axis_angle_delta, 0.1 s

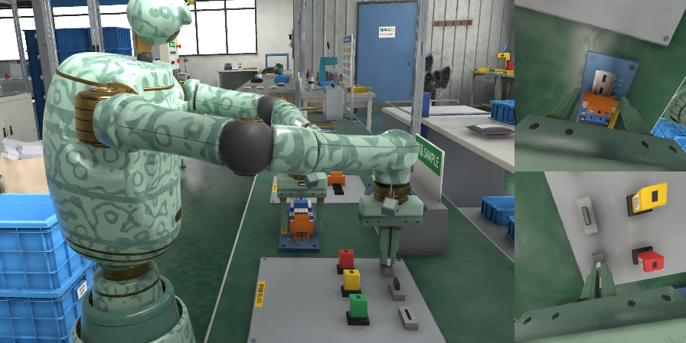R 636 -248 32, 0 0 -100, -100 1 0, 6. L 473 -81 34, 0 1 -100, -100 1 0, 70. Base. Camera 445 -1066 427, -7 96 -26, 100 7 -3

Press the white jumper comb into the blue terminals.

right position: -0.8 1.2 2.8; rotation: -0.10 -0.99 0.09 0.2; gripper: 0.0
left position: 0.4 1.1 3.6; rotation: -0.60 -0.79 0.12 0.1
base: 0.0 0.0 0.0
